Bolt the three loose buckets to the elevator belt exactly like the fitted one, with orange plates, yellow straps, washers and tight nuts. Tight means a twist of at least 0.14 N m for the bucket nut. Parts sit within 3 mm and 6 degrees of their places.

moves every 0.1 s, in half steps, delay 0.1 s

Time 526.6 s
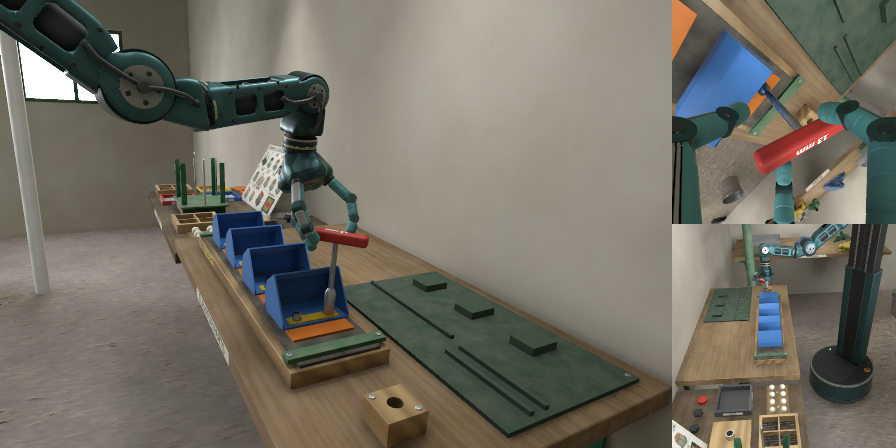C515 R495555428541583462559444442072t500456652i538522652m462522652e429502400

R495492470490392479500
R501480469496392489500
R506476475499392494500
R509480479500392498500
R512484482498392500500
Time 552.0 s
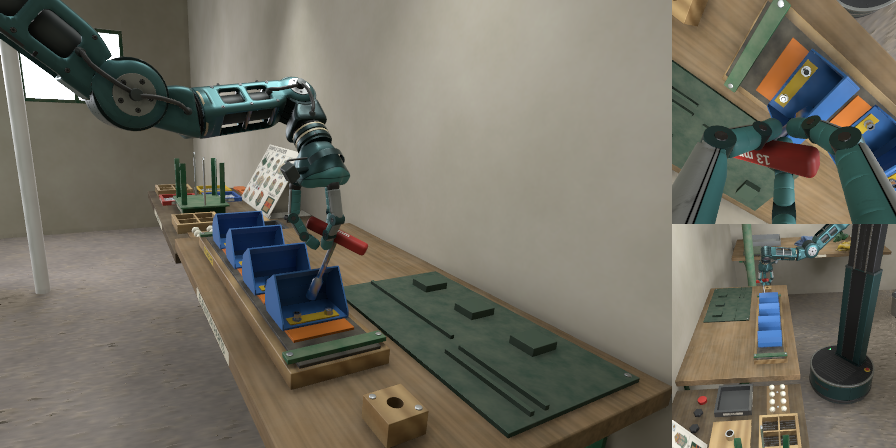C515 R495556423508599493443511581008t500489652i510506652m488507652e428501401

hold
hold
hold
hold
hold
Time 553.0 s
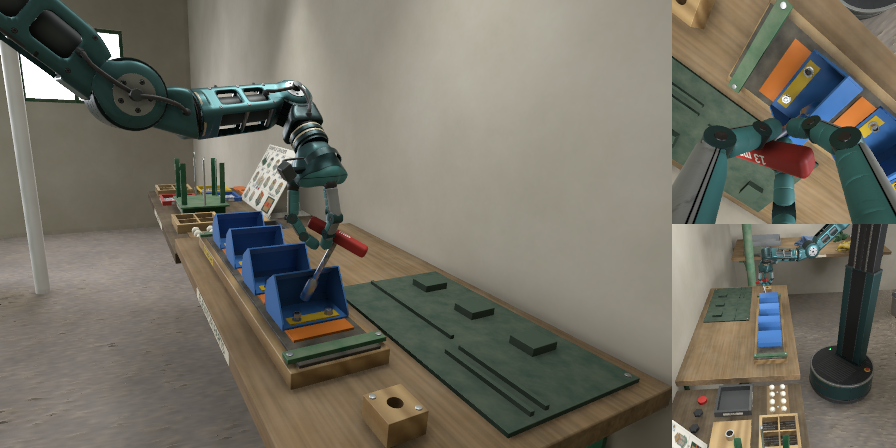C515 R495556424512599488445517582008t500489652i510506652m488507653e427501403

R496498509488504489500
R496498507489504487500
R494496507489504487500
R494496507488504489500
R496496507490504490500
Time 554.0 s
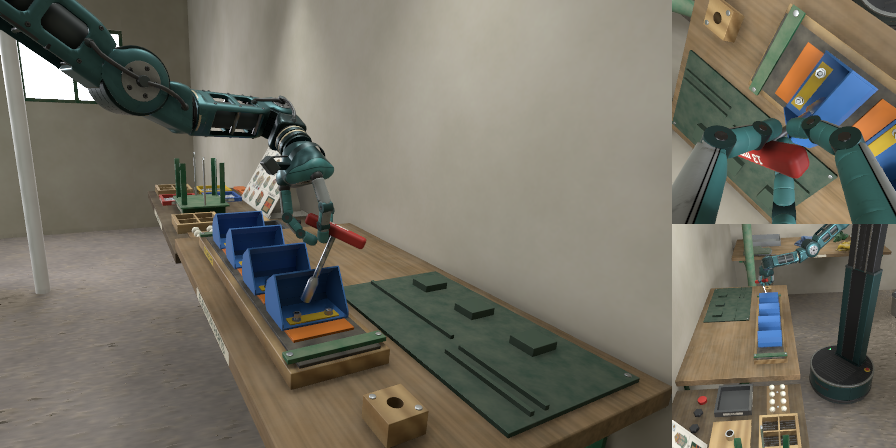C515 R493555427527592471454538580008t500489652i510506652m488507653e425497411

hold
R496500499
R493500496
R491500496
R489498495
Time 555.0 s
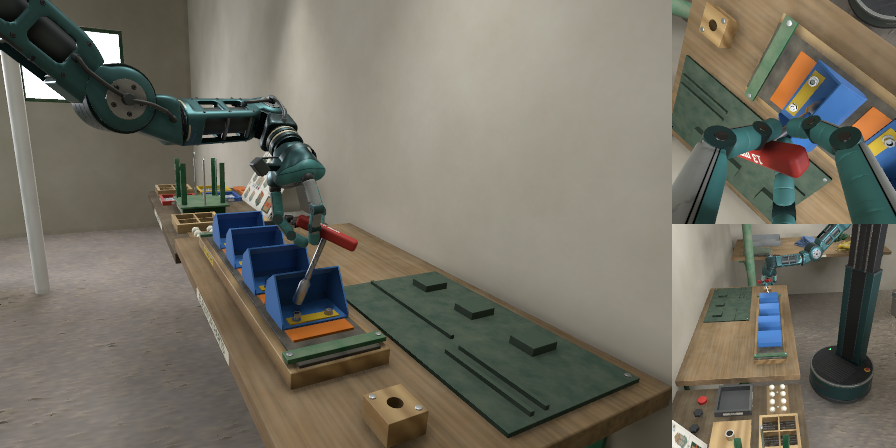C515 R489555425526592472454537581008t500489652i510506652m488507653e421503408

R487500495
R487500495
R487500493502502500500
R487498493
R487500493
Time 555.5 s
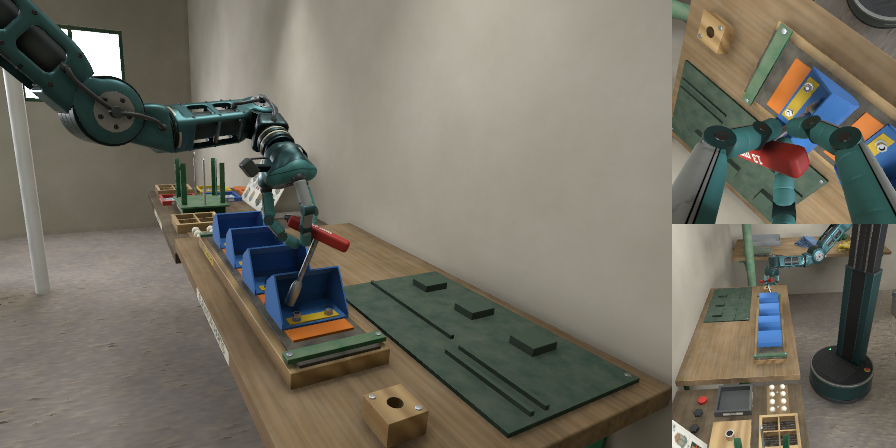C515 R486555422526593473455537581008t500489652i510506652m488507653e417508404

R489500495
R489500495
R487498495
R487498495
R488500497
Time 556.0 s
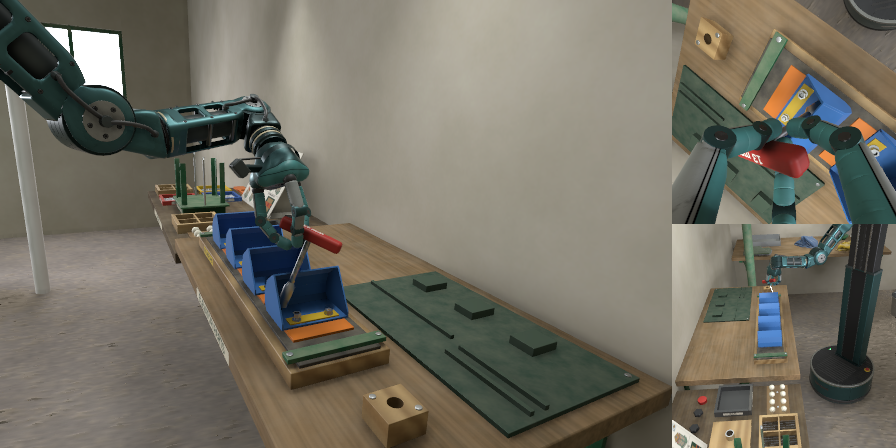C515 R483555421527593473455537581008t500489652i510506652m488507653e415510403

R488500499
R488498499
R488498499
R488500499
R488500497
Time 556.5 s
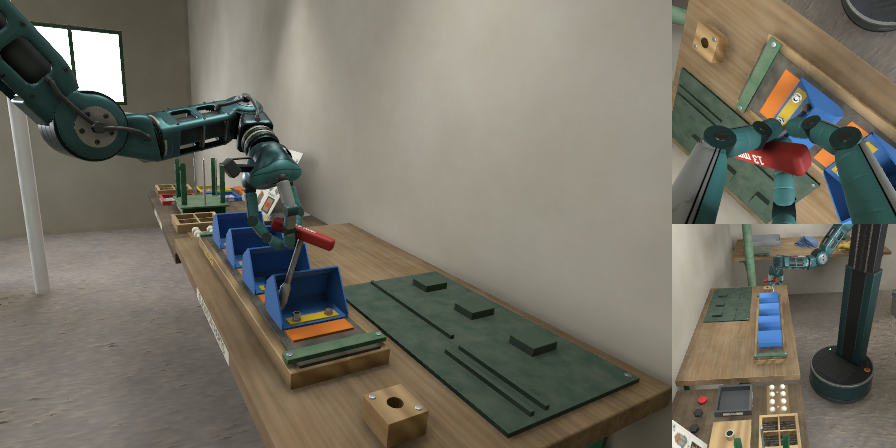C515 R479555421526593473455537581008t500489652i510506652m488507653e412512402

R488498497
R490498500
R490500500
R488500499
R486498499
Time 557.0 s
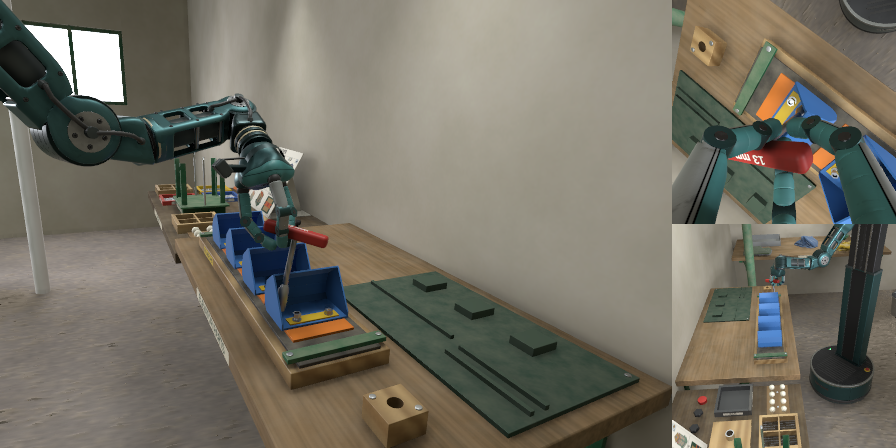C515 R477556420527592473455537581008t500489652i510506652m488507653e411513401

R486498499
R488500499
R490500500
R488500499
R488498499
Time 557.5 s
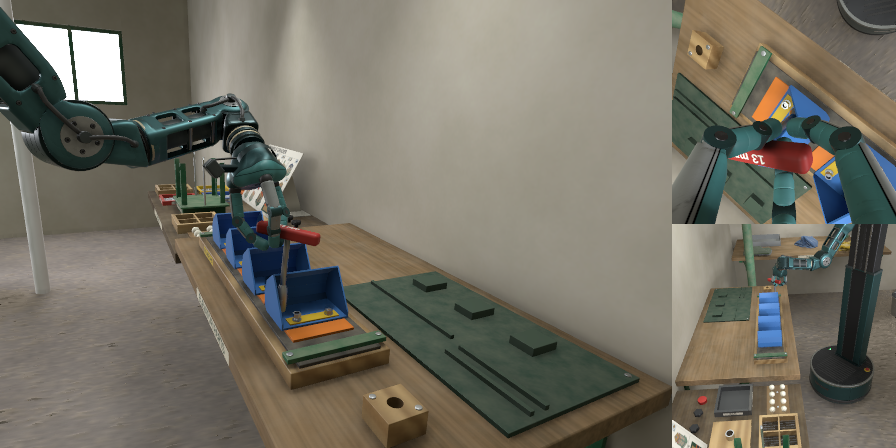C515 R473556420527592473455537581008t500489652i510506652m488507653e408515400

R490498498
R494500499
hold
R498498502
hold
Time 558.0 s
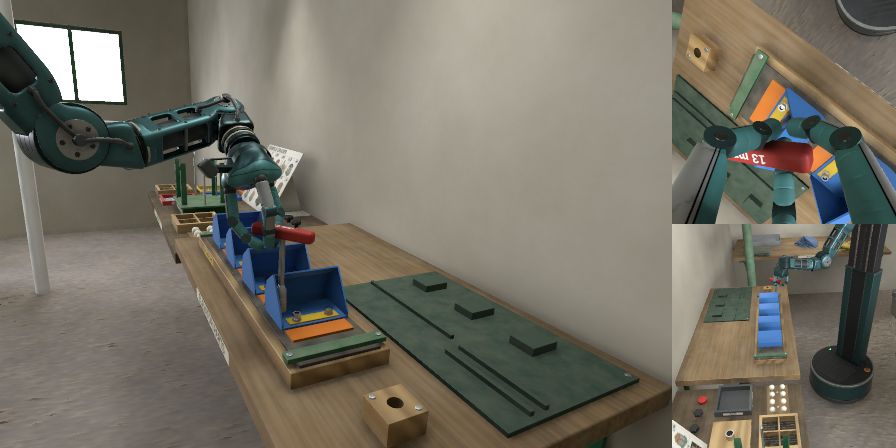C515 R472556420526592473455537581008t500489652i510506652m488507653e407516399

hold
R500500500
hold
R498502502
R497504503
R497504503
R497504503
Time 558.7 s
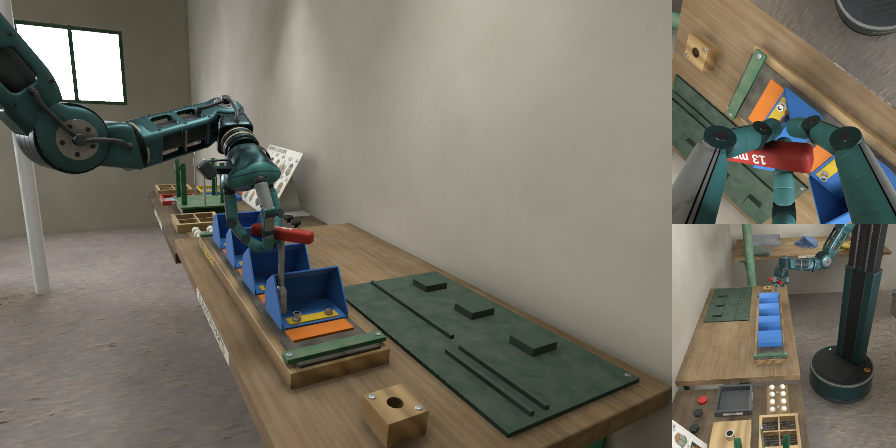C515 R472556420526592473455537581008t500489652i510506652m488507653e407516399

R498506502
R500506500
R500504500t500500501
R500504500
R500504500
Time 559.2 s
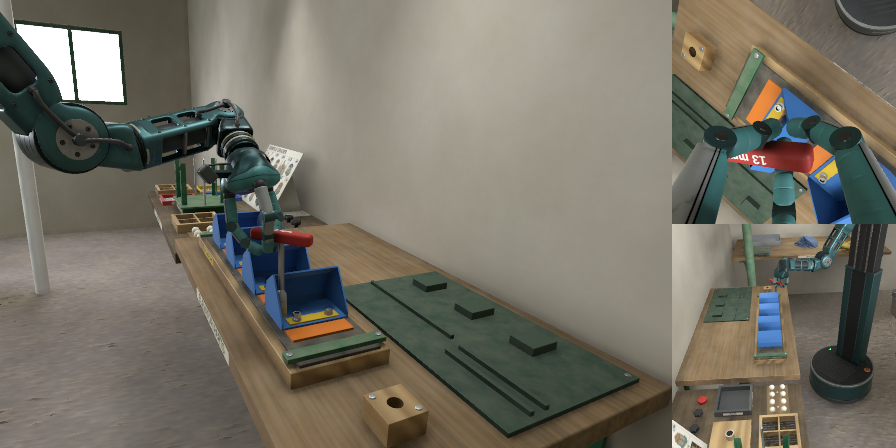C515 R471558421526592473455537581009t500488653i510506652m488507653e407516399

R500504500
R498504500t500501499
hold
hold
R500500500
hold
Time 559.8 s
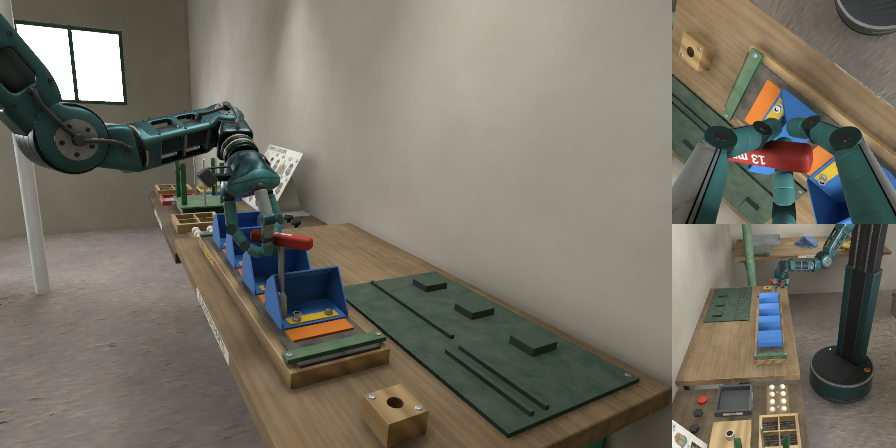C515 R471559421526593473455537581008t500489652i510506652m488507653e407516399

hold
Rm501500500
hold
Rt500499500m499500500
Rt500498500i501501500m499501500
Rt500497500i502501500m498501500
Rt500497500i503502500m497502500
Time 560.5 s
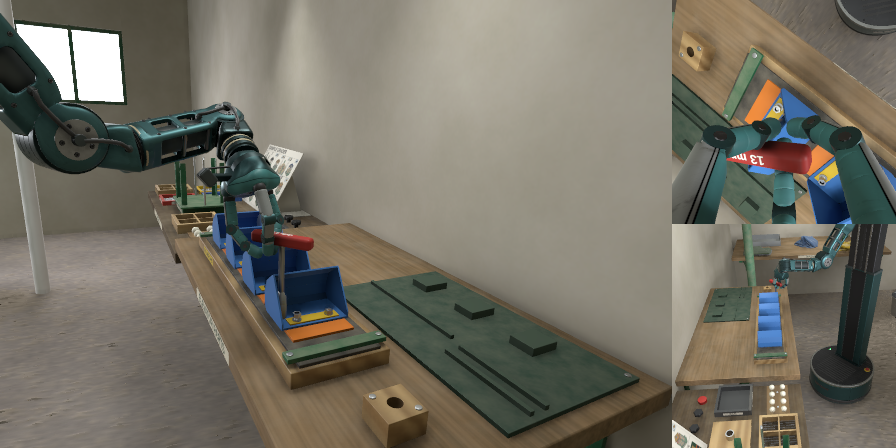C515 R471559421526593473455537581010t500487652i511506652m487508653e407516399

Rt500494500i506503500m495503500
Rt500489500i510506500m491505500
Rt500488500i511506500m491505500
hold
hold
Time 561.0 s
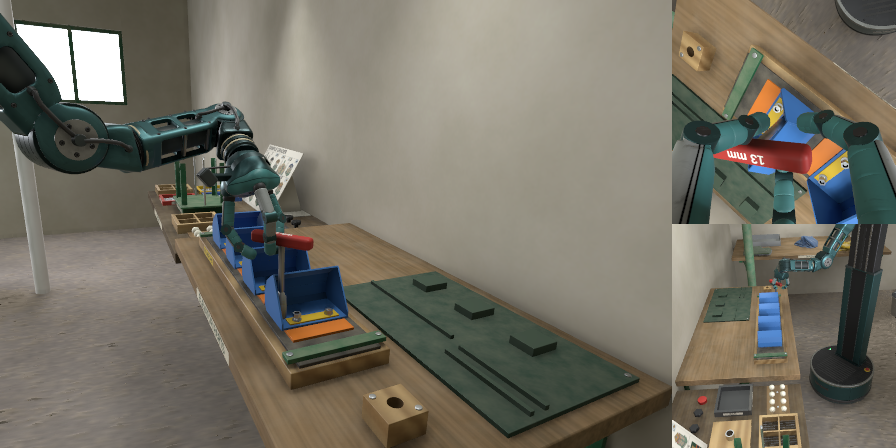C515 R471559421527592473455537581036t500473652i522513652m477513653e407516399

hold
R500500500502500500500t500497500i503502500m498501499
R504498499505498505500t500492500i507504500m493504499
R509494496510494510500t500487500i511507500m489506500
R513490497513492513500
R515488495515492516500
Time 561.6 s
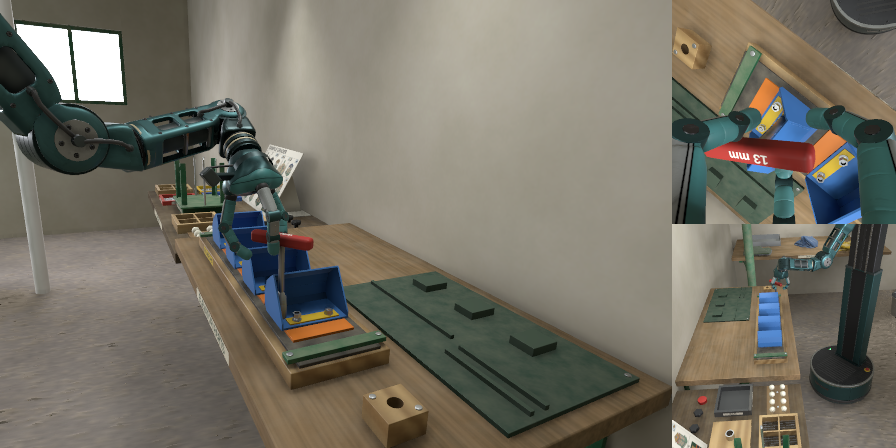C515 R472559421523594477452532582053t500465652i530517652m470517652e408516398

R515488495514490518500
R516488493514490518500
R516488493516492518500
R515490495516492518500
R513492497513492515500
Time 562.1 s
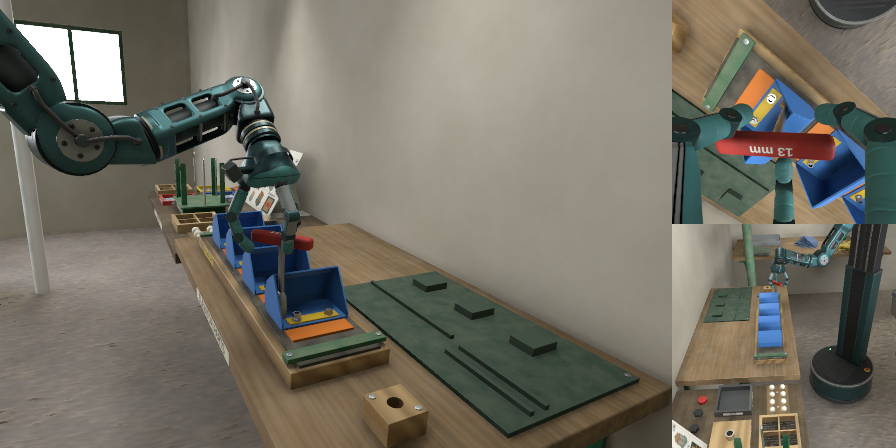C515 R476556419509599492442512581065t500459652i536521652m465520652e413515395

R511492496510494510500
R506494499507496506500
hold
R498500500
hold
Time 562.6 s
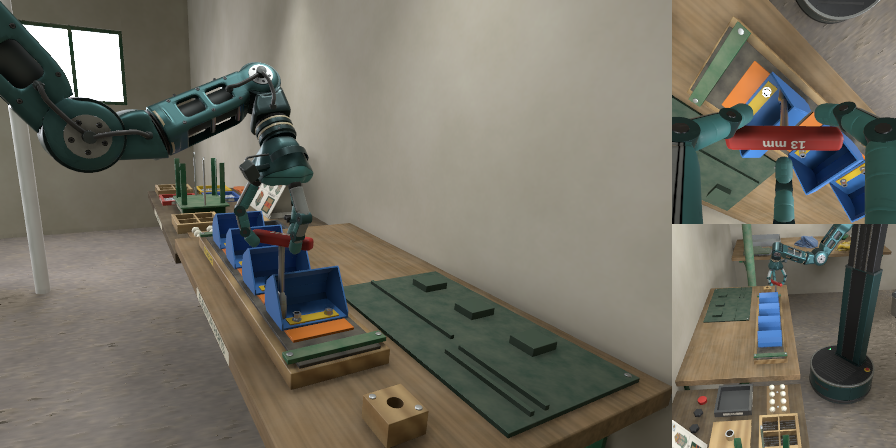C515 R478554419500600501437500578065t500459652i536521652m465520652e417514393

Rt500502500i498499500m502499500
Rt500508500i493496500m507496500
Rt500512500i490494500m510494500
Rt500512500i490494500m510494500
Rt500512500i490494500m511494500
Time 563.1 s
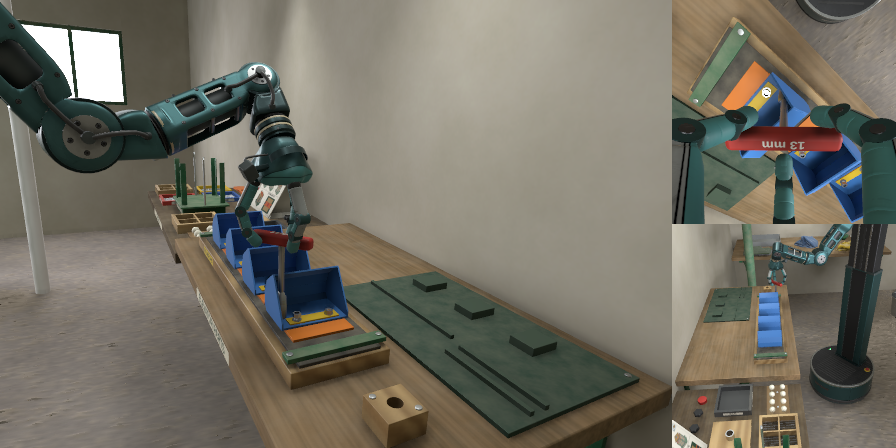C515 R478554419501600501437500578052t500466652i530517652m470517653e417514393

Rt500512500i490494500m511494500
Rt500512500i490494500m511494500
Rt500505500m504498500
Rt500503498i495497497m508496496
Rt500506495i491495493m515491491
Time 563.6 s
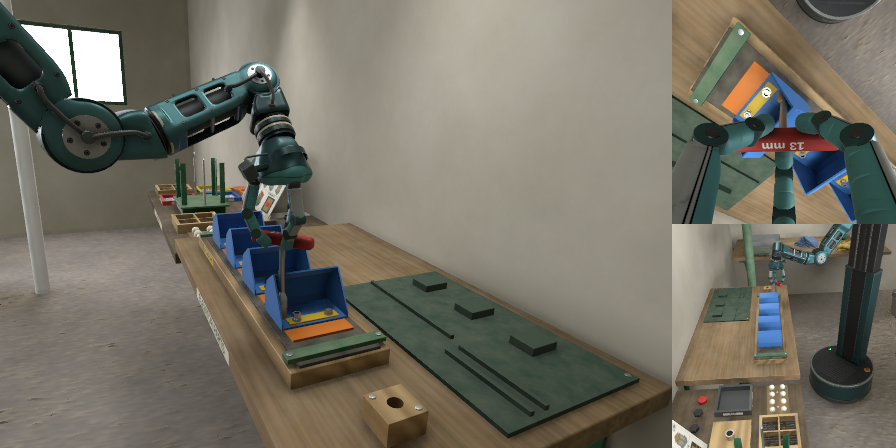C515 R478554419501600501437500578025t500481653i518510653m480512654e417514393

Rt500510493i487493491m519489488
Rt500510495i488494493
Rt500508496i490495495m517490490
Ri490494495m517490491
R500498500
hold
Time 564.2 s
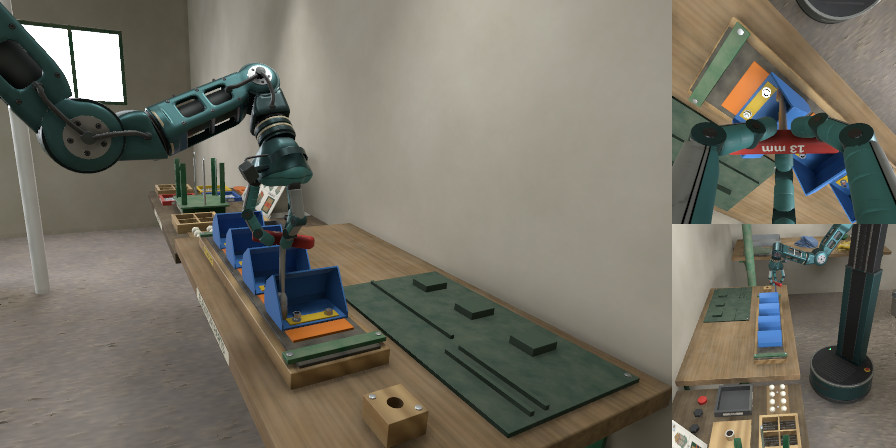C515 R478554419501600501437500578020t500484650i514508649m480512653e417514393

hold
R504496501
R510490500
R513484499
R513480499
R513474499
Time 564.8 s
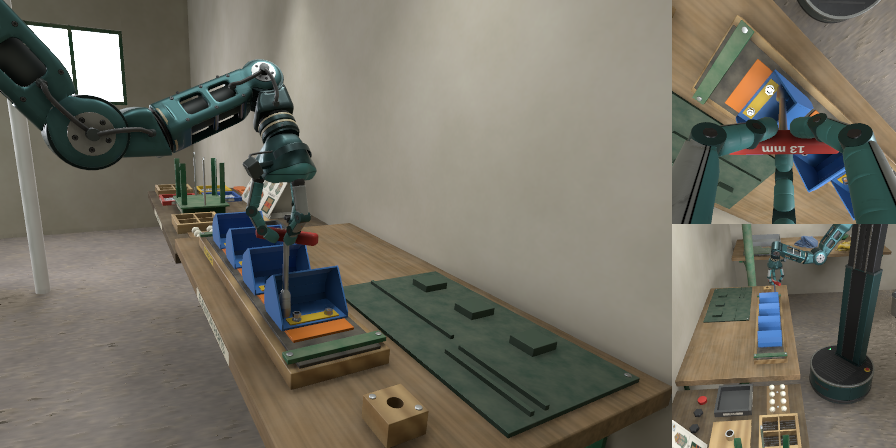C515 R480553419501600501437500578020t500484650i514508649m480512653e418513394

R516472500
R529476500
R543482500502500498500
R551486501504498499500
R555492502504498499500
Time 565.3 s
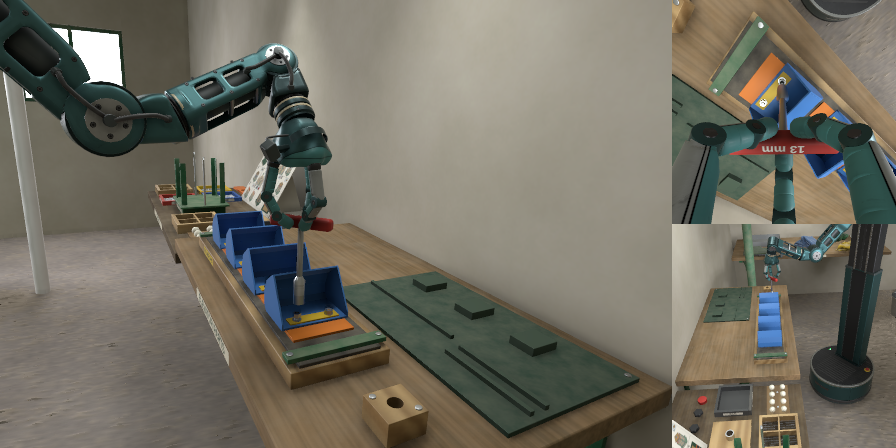C515 R487547419501600501437500578020t500484650i514508649m480512653e424508395

R555494502505498497500
R552496504505498497500
R542496503504498499500
R531498501
R515498499502500498500
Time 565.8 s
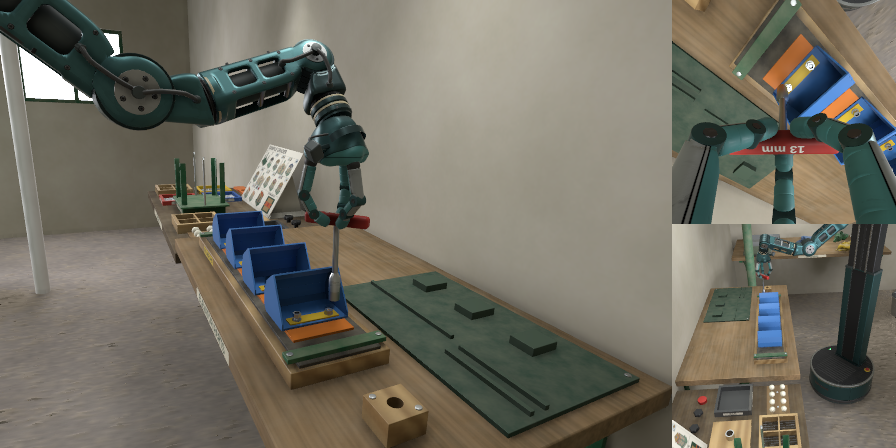C515 R501545420501600505436497577020t500484650i514508649m480512653e433500396

hold
R498498500500500498500
hold
R498500502
R491506504
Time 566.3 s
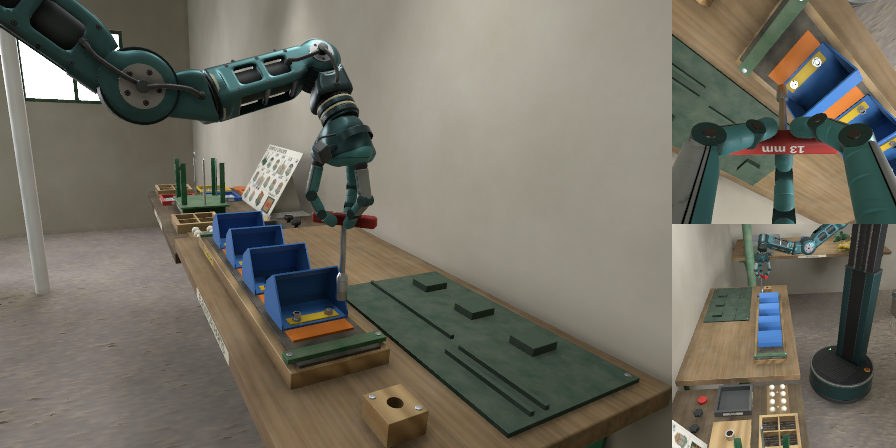C515 R503545420502600506436497577020t500484650i514508649m480512653e434499396

R484512509
R477518511
R475522511
R482522506
R493514503
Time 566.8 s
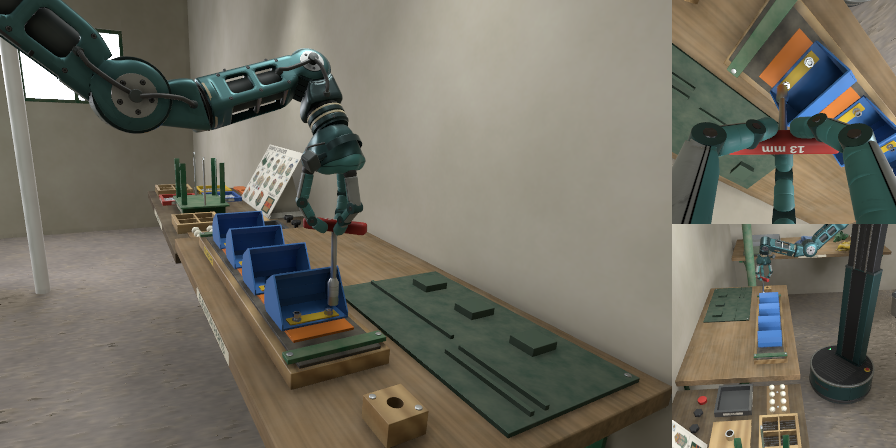C515 R498550422502600506436497577020t500484650i514508649m480512653e431502397

R500510500
R500510500
R500508500
R500506500
hold
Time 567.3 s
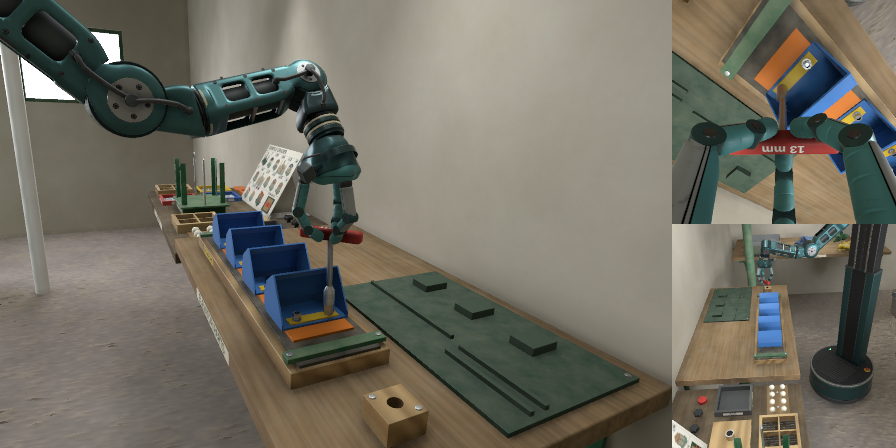C515 R498553422502600506436497577020t500484650i514508649m480512653e430503396

hold
hold
R500498500498506500500
R500498500496514501500
R500498502495526503500
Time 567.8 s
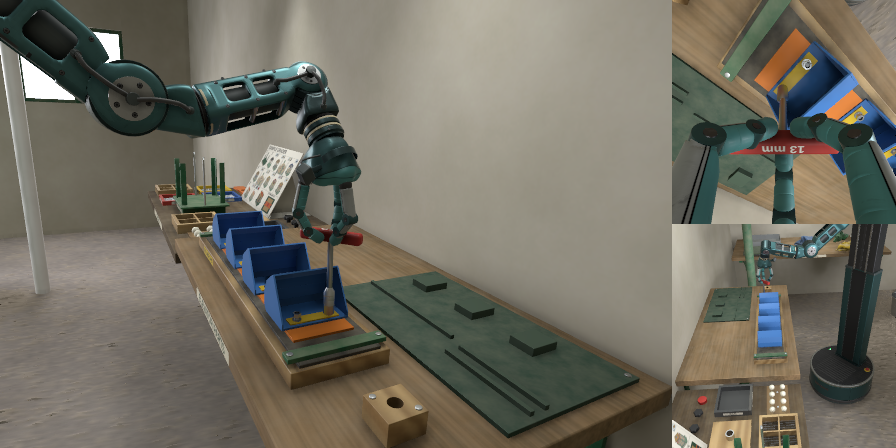C515 R498553422502600504440498580020t500484650i513508649m480512653e431501397

R502498502493532505500
R502498500493526503500
R500498500496518501500t500503499
R500498500498510502500t500502499
Ri492496495
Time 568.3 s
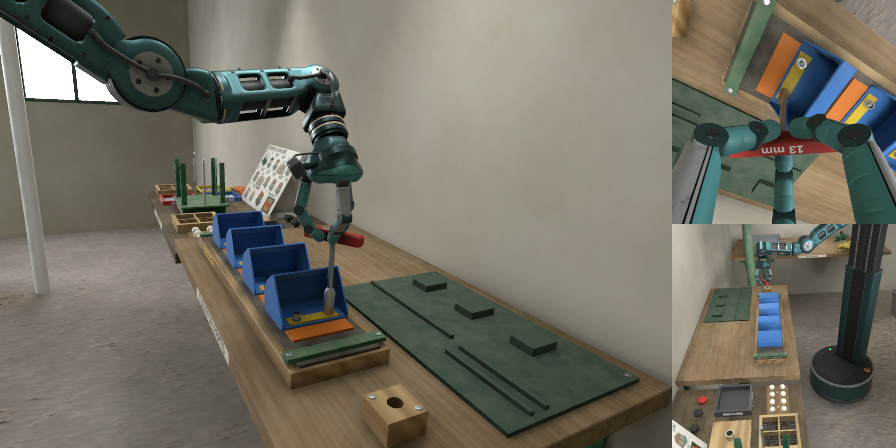C515 R498553422500600500456500590018t500487648i513507649m478512653e435494401

Ri492496495m520489490
Ri491496495m520489490
R498500500500504500500i491497495m520489490
R498500500500508500500i491497495m520490490
R500500500500512500500i491497495m520490490
R500500500500516500500i491497495m520490490
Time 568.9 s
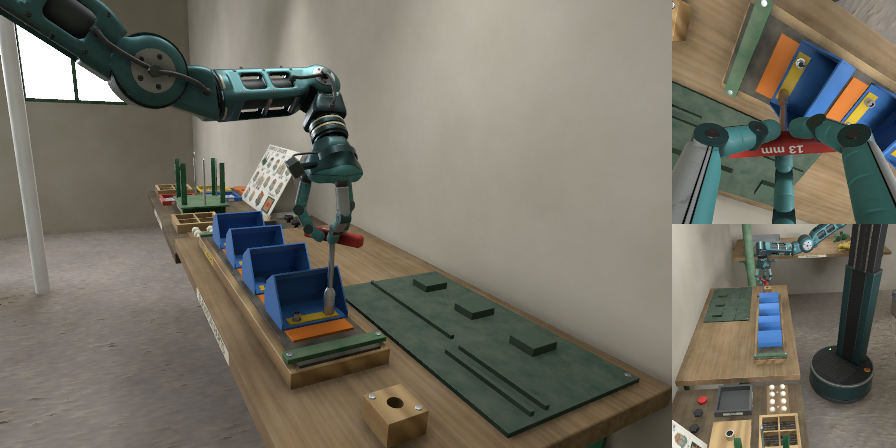C515 R498553422500600500458500591018t500487648i513507649m478512653e436494402

R500500500500516500500t500501500i491497495m520490490
Ri491498495m520490490
Ri491498495m521490490
Ri490498495m521490490
Ri490498495m521490490
R500500500500504502500i490499495m521490490
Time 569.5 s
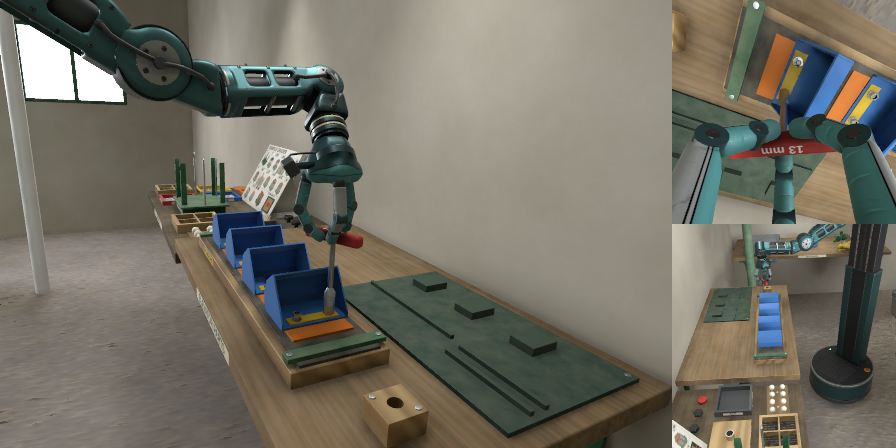C515 R498553422501600500466500594018t500487649i513507649m478513653e437491402

R498500502500514502500i490499495m521490490
R498500502500522500500i490499495m521490490
R498500502500526500500i490499495m521490490
R500500500500526500500i490500495m521490490
R500498500i490500495m521490490
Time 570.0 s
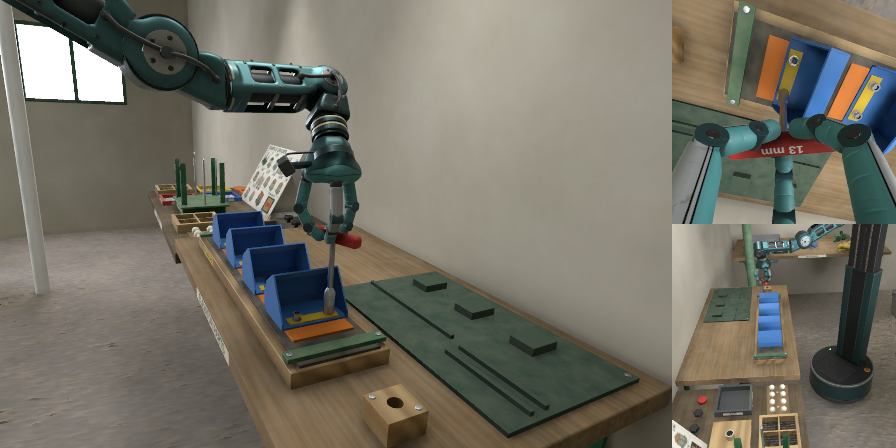C515 R497553423500600500478500598018t500488649i512507649m478513653e439487404

R498498500500506502500i490500495m522490490
Ri490500495m522490490
Rt499500500i489500495m522490490
Ri489500495m522490490
R500500500500498500500i489501495m522490489
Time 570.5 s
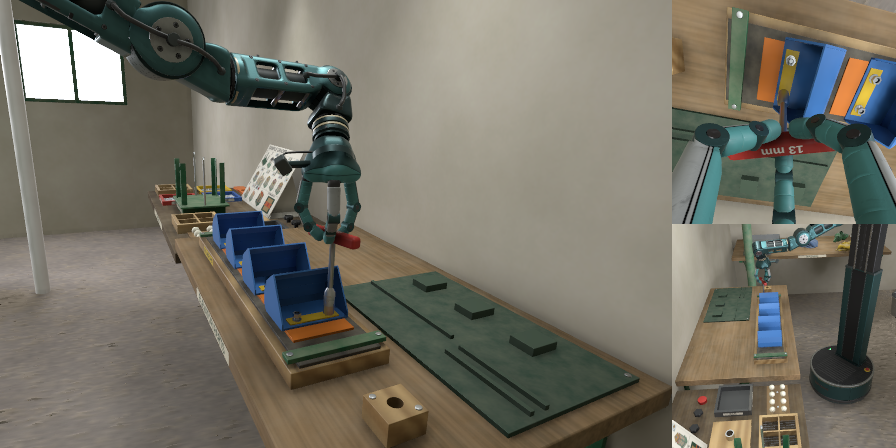C515 R497553423500600500484500599018t500488649i512507649m478513653e441484404

R500498500500490500500i489501495m522490489
R500492498500484500500t499499500i489501495m522491489
R500484498500482500500i489501495m522491490
R502466500500488500500i489501495m522491490
R506446501501494496500i489501495m522491489
